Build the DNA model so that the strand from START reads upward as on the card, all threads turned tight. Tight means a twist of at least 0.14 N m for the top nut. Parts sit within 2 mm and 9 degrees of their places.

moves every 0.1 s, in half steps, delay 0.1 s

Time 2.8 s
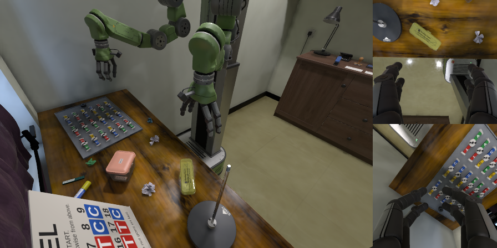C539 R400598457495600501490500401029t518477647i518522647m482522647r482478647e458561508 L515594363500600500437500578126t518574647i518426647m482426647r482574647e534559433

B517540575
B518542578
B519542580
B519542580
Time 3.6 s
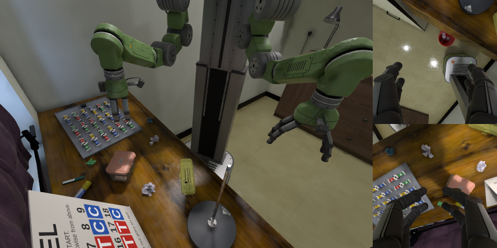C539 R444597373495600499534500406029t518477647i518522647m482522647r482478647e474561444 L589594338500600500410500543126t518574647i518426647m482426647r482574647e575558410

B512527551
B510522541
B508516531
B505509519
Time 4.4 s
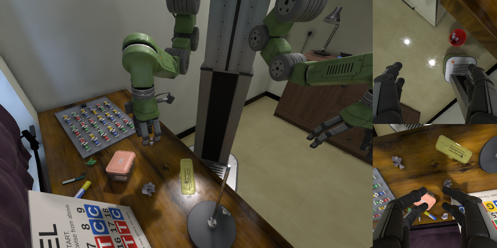C539 R468597349495600498549500413029t518477647i518522647m482522647r482478647e489561421 L617593338500600500404500528126t518574647i518426647m482426647r482574647e595558406

hold
hold
R502504501 L502506501
R499518502e500518500 L499518502e500518500
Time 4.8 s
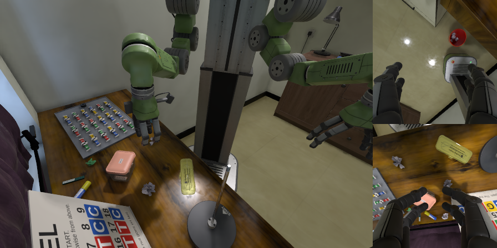C539 R468597349495600498549500413029t518477647i518522647m482522647r482478647e489561421 L617594338500600500404500528126t518574647i518426647m482426647r482574647e594558406

R498534503e500534500 L498534503e500536500
R498546503e500546500 L498546503e500548500
R499550502e500550500 L501548503e500550500
R499546502e500548500 L502546501e500548500
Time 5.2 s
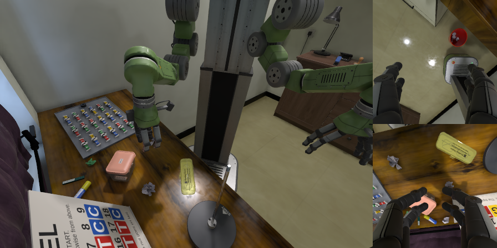C539 R468606349496600498549500413029t518477647i518522647m482522647r482478647e489567421 L617602338500600500404500528126t518574647i518426647m482426647r482574647e594565406

R501536503e501540498 L502536501e501538498
R501520503e499526497 L499520502e499524497
hold
Re499502497 Le499502497
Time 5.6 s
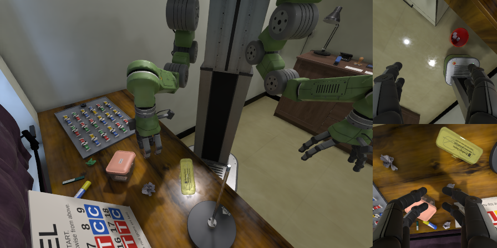C539 R468612349495600498549500413029t518477647i518522647m482522647r482478647e489576421 L617608338500600500404500528126t518574647i518426647m482426647r482574647e595573406

hold
L501500503
hold
R491500507500504500500
R478498517500510500500
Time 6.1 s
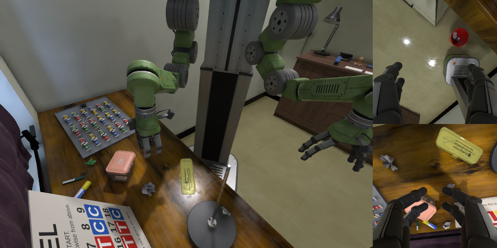C539 R468612349495600498549500413029t518477647i518522647m482522647r482478647e489576421 L617608338500600500404500528126t518574647i518426647m482426647r482574647e595574406

R462498528500516500500
R449498539500520500500
R436498545500526500500
R426498554500532500500
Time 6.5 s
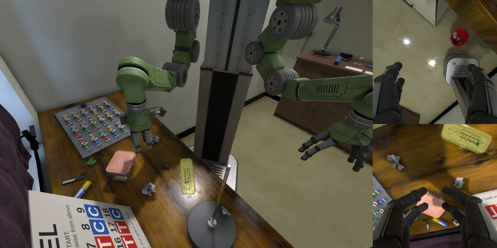C539 R459612355495600498538500407029t518477647i518522647m482522647r482477647e488576423 L617608338500600500404500528126t518574647i518426647m482426647r482574647e595574406

R417498560500534500500
R410498565502538501500
R404496566502540501500
R400498570501542503500
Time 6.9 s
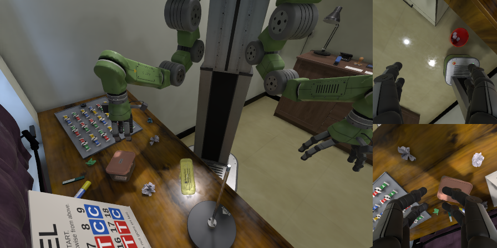C539 R444612366496600499516500401029t518477647i518522647m482522647r482477647e484577428 L617608338500600500404500528126t518574647i518426647m482426647r482574647e595574406

R396498573501544503500
R395496575502544501500
R395496575502544501500
R395498575501544503500
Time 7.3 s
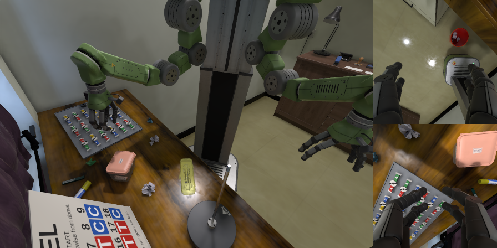C539 R419611382496600501480500402029t518477647i518522647m482522647r482477647e477576429 L617608338500600500404500528126t518574647i518426647m482426647r482574647e595574406

R399496572501542503500
R402496570501540503500
R408496564501540503500
R415496561502536501500
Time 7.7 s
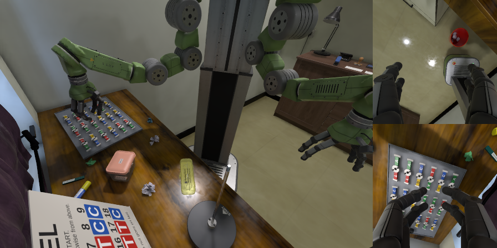C539 R400611395496600502455500411029t518477647i518522647m482522647r482477647e465576429 L617608338500600500404500528126t518574647i518426647m482426647r482574647e595574406

R423496554501532503500
R435496547501528503500
R447496538499522502500
R459496529499518502500
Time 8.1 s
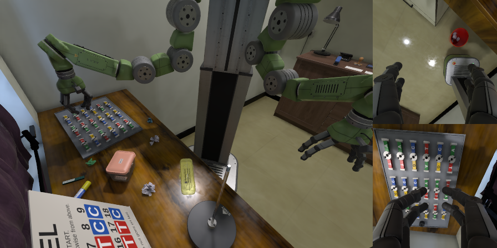C539 R382611408497600504433501426029t518477647i518522647m482522647r482477647e453574430 L617608338500600500404500528126t518574647i518426647m482426647r482574647e595574406

R474500520501512503500
R490504508
R502504501
R504502500
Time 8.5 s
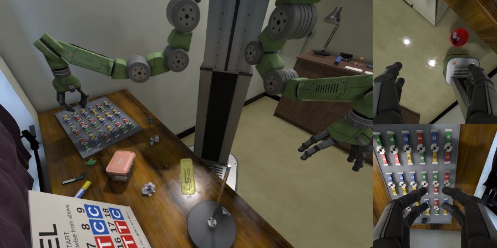C539 R377611411497600504428500431029t518477647i518522647m482522647r482477647e448574431 L617608338500600500404500528126t518574647i518426647m482426647r482574647e595574406

hold
hold
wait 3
R503496502
hold
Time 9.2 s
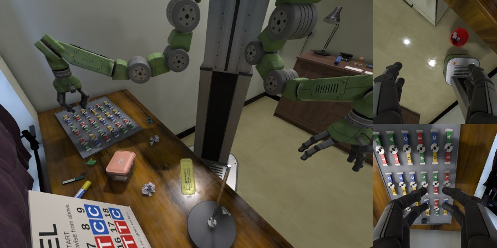C539 R377612411496600504428500431029t518477647i518522647m482522647r482477647e449574431 L617608338500600500404500528126t518574647i518426647m482426647r482574647e595574406

hold
R502500501
R502510501
R503522499e503508499
R503534499e506512501
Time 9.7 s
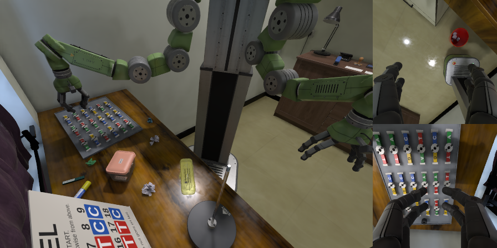C539 R377612411496600504428500431029t518477647i518522647m482522647r482477647e449575431 L617608338500600500404500528126t518574647i518426647m482426647r482574647e595574406

R504542498
R504548498
R502548497
R502548497
